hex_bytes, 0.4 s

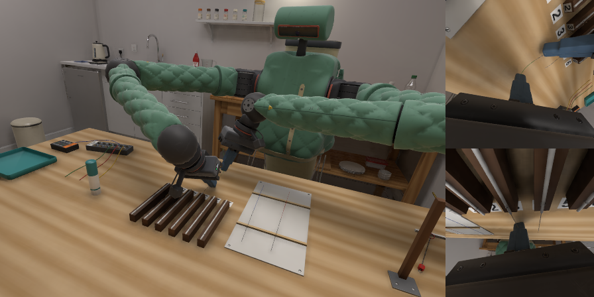R -7 361 588, 38 76 52, -91 21 37, 0. L 29 346 665, -38 92 -4, -89 -38 -27, 0. Camera 382, 3 39 92, 100 -7 0

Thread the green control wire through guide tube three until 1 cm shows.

8018067F580F7F680BFFC7AC880839868859496FFF
